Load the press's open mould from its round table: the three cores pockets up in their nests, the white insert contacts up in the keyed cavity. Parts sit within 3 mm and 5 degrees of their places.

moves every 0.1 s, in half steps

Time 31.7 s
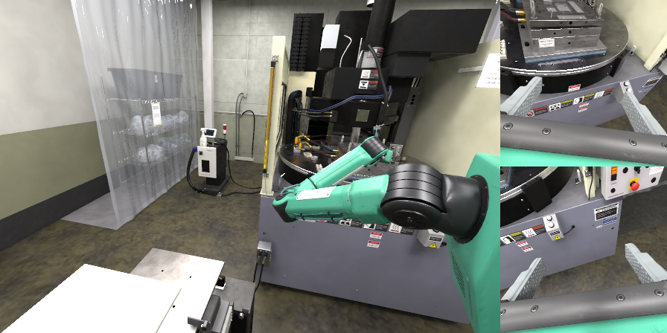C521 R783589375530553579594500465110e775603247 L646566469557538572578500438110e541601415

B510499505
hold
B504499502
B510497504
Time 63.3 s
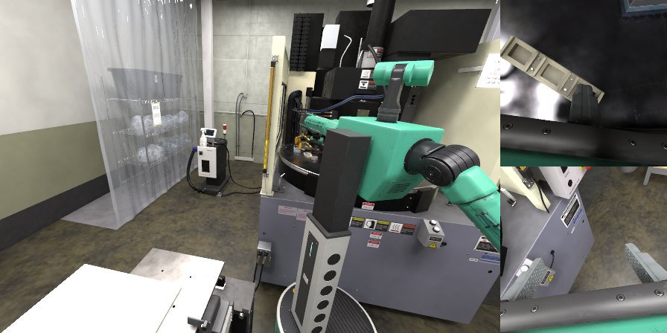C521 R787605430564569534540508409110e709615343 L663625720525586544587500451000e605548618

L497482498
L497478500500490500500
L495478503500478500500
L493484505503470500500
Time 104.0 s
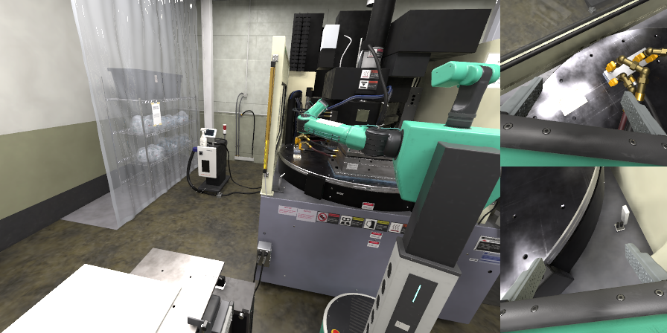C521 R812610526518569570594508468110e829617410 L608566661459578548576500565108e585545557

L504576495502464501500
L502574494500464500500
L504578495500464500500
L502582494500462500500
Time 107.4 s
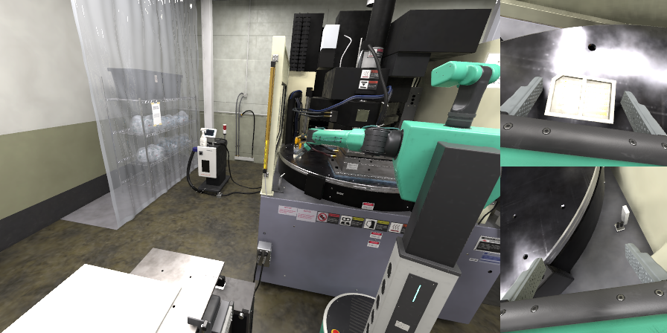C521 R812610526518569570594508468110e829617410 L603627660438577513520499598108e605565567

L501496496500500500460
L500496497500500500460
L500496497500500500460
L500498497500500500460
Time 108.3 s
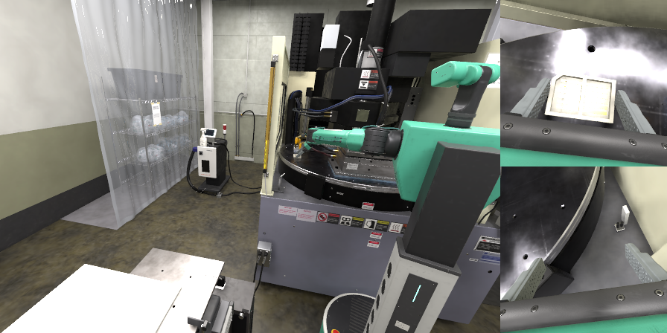C521 R812610526518569570594508468110e829617410 L603624661438577513520500598089e605564567

L504438495500510500500
L506418492500518500500
L507414488500528500500
L511418483500534500500
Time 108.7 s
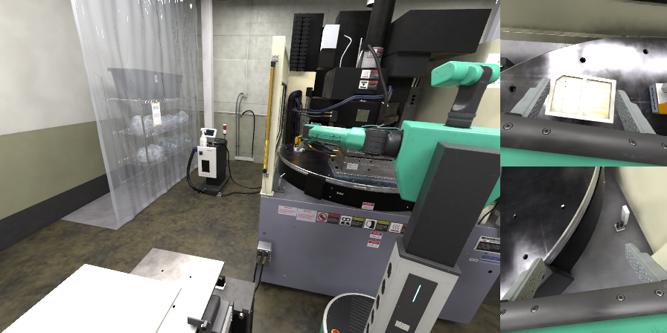C521 R812610526518569570594508468110e829617410 L605607659441577524537500593089e596558564

L516424477500538500500
L520432472500538500500
L522436469500536500500
L525440466498536499500
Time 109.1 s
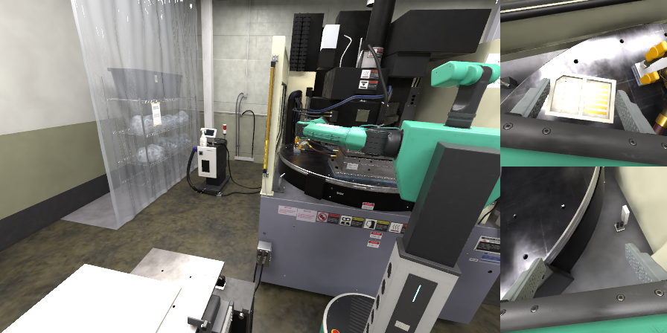C521 R812610526518569570594508468110e829617410 L609593653450577540562499579089e584553556

L527446463498538499500
L528450461500538500500
L530454460500536500500
L531456458500536500500
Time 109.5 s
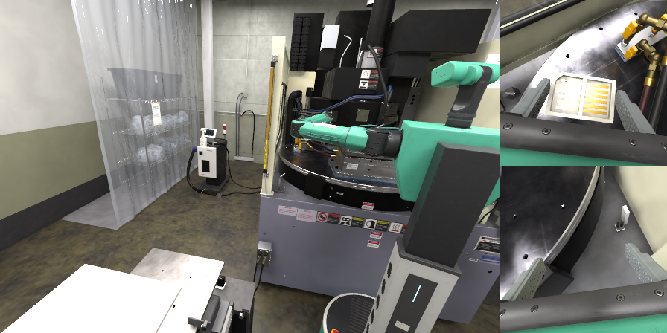C521 R811610526518569570594508468110e829617410 L615582645463577552582500557089e575550548

L532460456498538499500
L533462455498538499500
L535464456500536500500
L536466455500536500500
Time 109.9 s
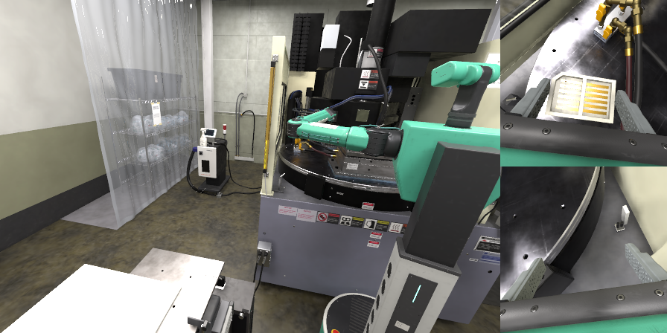C521 R811610526518569570594508468110e829617410 L623574635480577561595500532089e568549540

L538470456498538499500
L539470454498538499500
L540472453501538498500
L542474454501536498500
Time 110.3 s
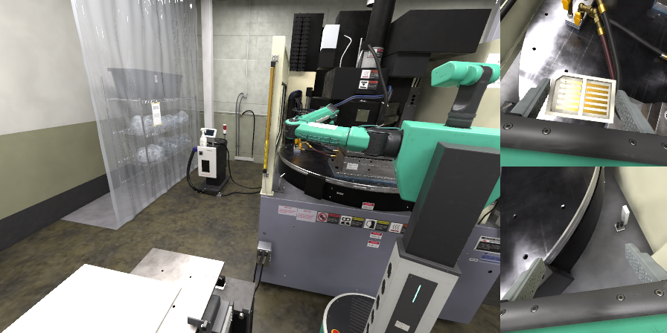C521 R812610526518569570594508468110e829617410 L632568626498577564600500503089e563548534

L542474454498536499500
L545476454498538499500
L546478455500538500500
L548480456500538500500
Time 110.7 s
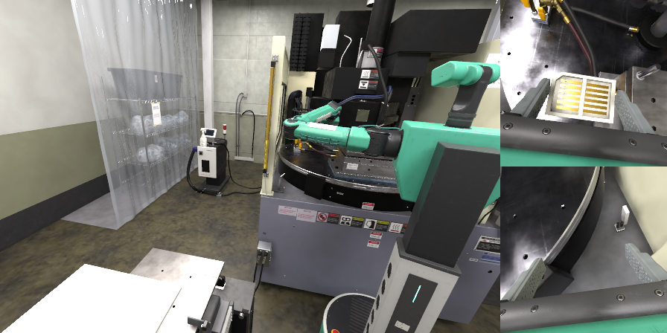C521 R812610526518569570594508468110e829617410 L642564616516577562597500474089e560548530

L548480456500538500500
L550480456498538499500
L552484457498538499500
L555486460501538498500
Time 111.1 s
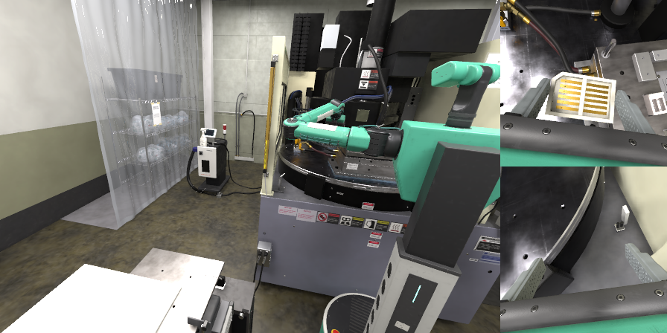C521 R812610526518569570594508468110e829617410 L653560607534577554585500447089e560548530

L557488461500538500500
L557488464500536500500
L560490466500536500500
L562494467498538499500e520494523
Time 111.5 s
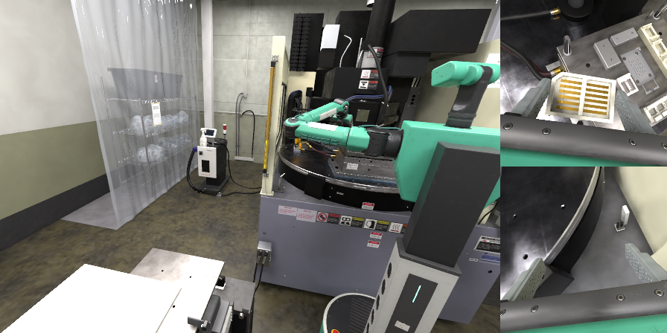C521 R812610526518569570594508468110e829617410 L666558600547577542566500425089e563547534

L564496471498538499500e523492529
L564498474501538498500e527494534
L567502477501538498500e533496539
L569506481500536500500
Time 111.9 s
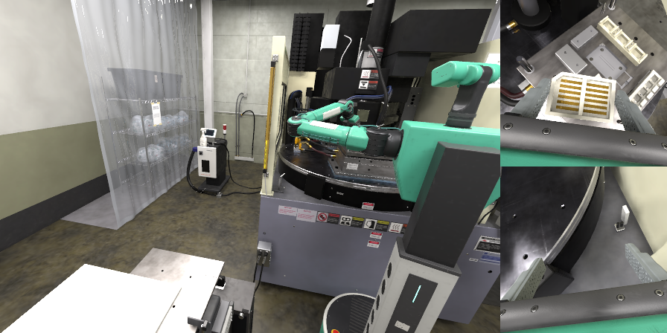C521 R812610526518569570594508468110e829617410 L681559595558577527542500409089e568546541

L568508485500536500500
L570514486500538500500
L569520491500538500500
L568526495501536498500
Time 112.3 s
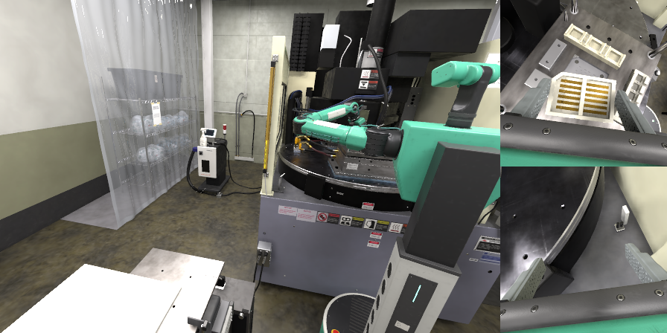C521 R812610526518569570594508468110e829617410 L696563593563577509514500401089e578546551

L565534498501536498500
L561542497500536500500
L547550496500534500500
L528550497500528500500
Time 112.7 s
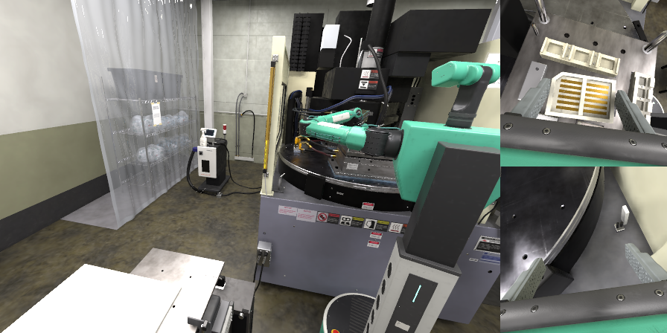C521 R812610526518569570594509468110e829617410 L708574593563577492487500401089e589550560

L514538496500516500500e518510512
L504524495501506498500e505500504
Re499504504 L500510497e503502502
L500500497500500500500
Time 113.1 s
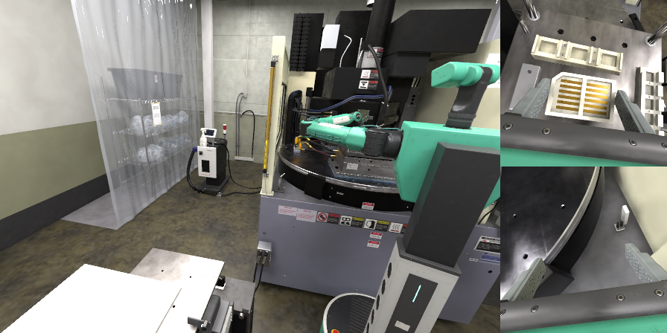C521 R812610525518569570594508468110e829617410 L709578593563577489482500402089e591551561

hold
hold
hold
hold
L497498498
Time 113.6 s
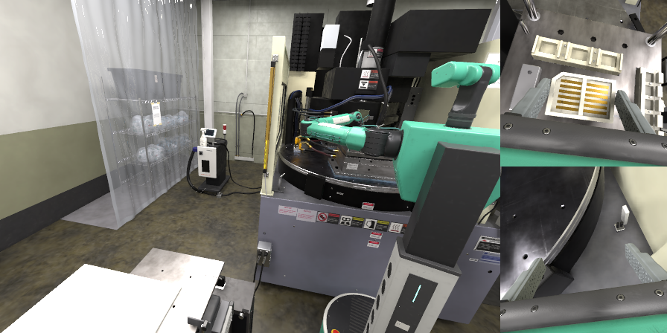C521 R812610526518569570594509468110e829617410 L710578593563577488482500402089e591551561

hold
hold
hold
L500502497
L500506497501502498500
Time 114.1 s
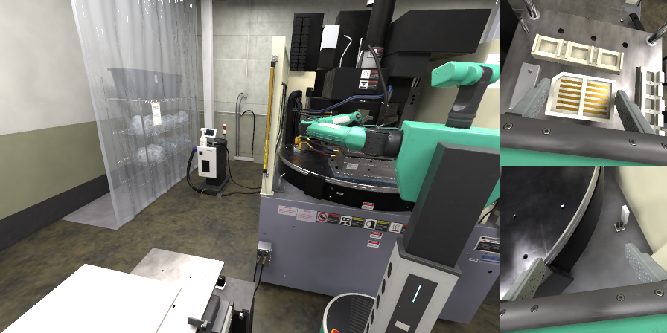C521 R812610526518569570594509468110e829617410 L709579593563577488482500402089e591551561

L502508497501504498500
L502508497502504501500
L501508496
L500510497501502498500
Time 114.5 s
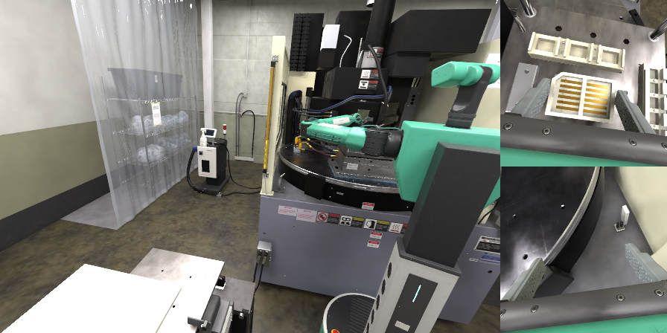C521 R812610526518569570594509468110e829617410 L710581593562577488479501402089e591552561

L500508497
L500506497500500500500
L500506497
L500506497
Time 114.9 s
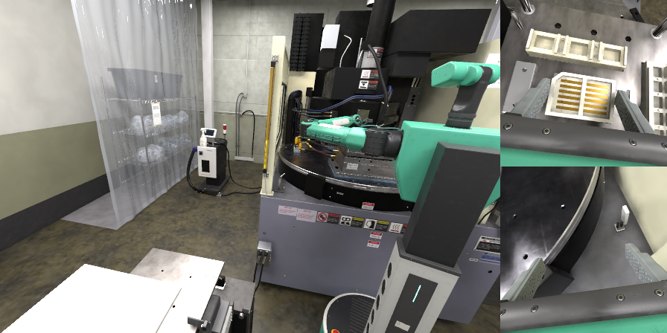C521 R812610526518569570594509468110e829617410 L710583593563577487479501402089e591553561

L500504497
L500504497
L498504496
L500504497
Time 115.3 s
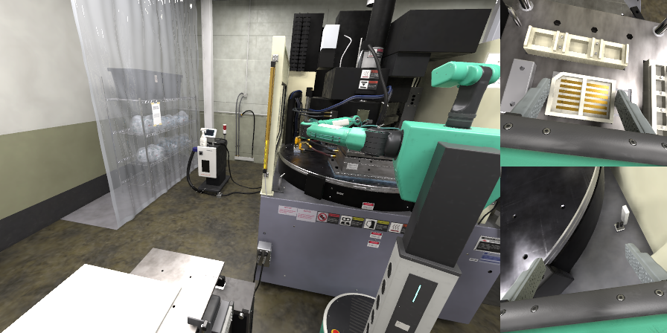C521 R812610526518569570594509468110e829617410 L710585593563577487479501402089e591554561

hold
L500500497
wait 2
L500500497500500500515
hold
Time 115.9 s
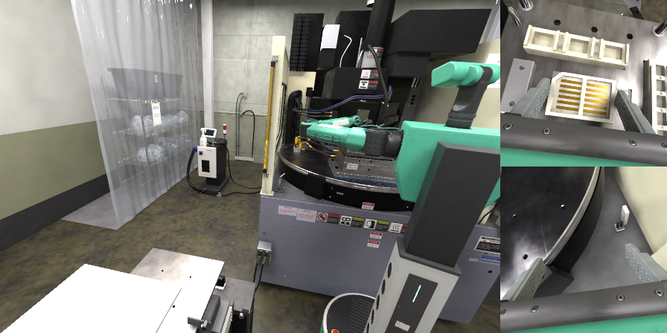C521 R812610526518569570594509468110e829617410 L710585593563577487479501402099e591554561

hold
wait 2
L500498497
L500492497
L501482498
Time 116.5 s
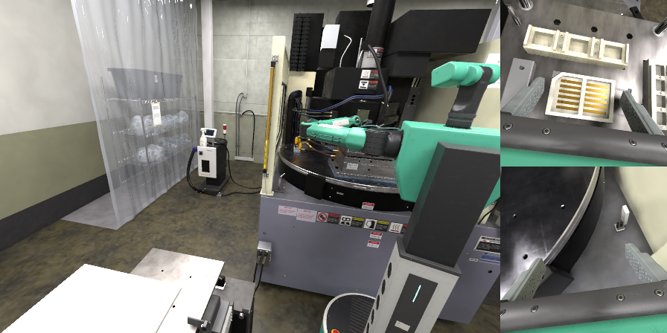C521 R812610526518569570594509468110e829617410 L710585593563577487479500402104e591554561

L500464497
L498438493
L493422487
L486416479
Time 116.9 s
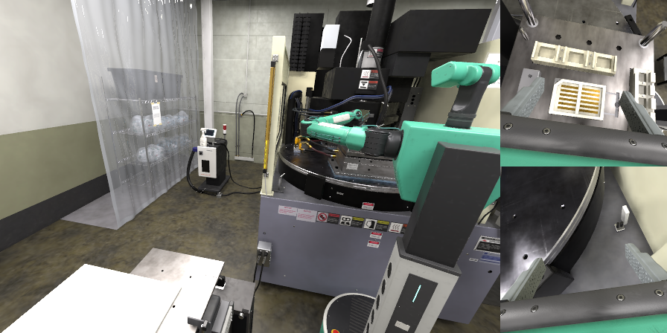C521 R812610526518569570594509468110e829617410 L709573592563577487479501402104e591550561

L480418471
L475430467e489474491
L476446469e483480489
L483464476498500499500
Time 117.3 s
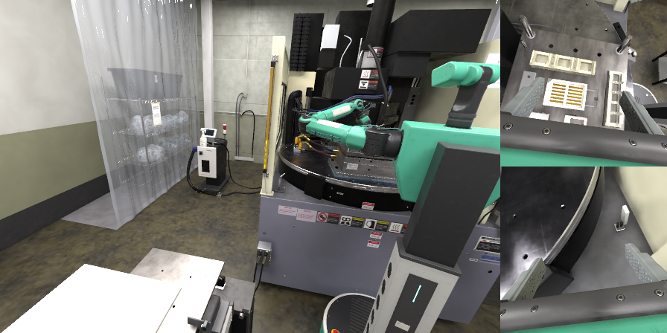C521 R812610525518569570594509468110e829617410 L704557586563577488479501402104e588545559

L491482485
L497494495
L500496497
hold
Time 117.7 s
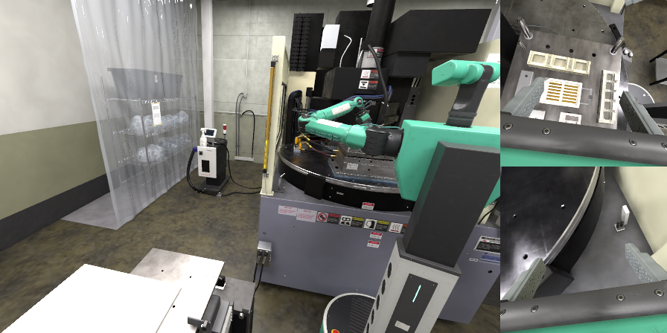C521 R812610526517569570594509468110e828616409 L703555584563577487479500402104e587545558

hold
hold
hold
hold
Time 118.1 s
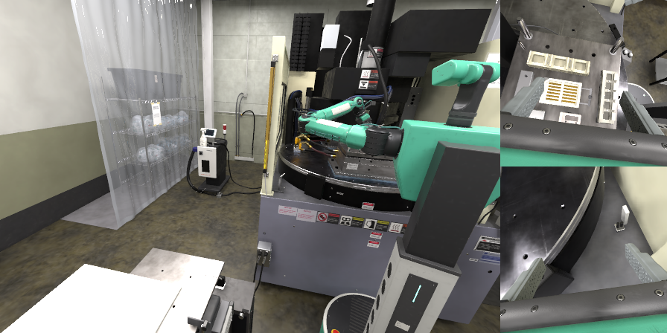C521 R812610526518569570594509468110e828616409 L703555584563576487479500402104e587545558

hold
hold
hold
hold
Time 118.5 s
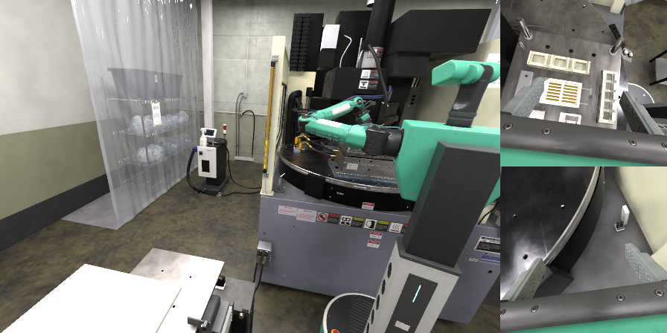C521 R812610526518569570594509468110e828616409 L703555584563576487479500402104e587545558

done
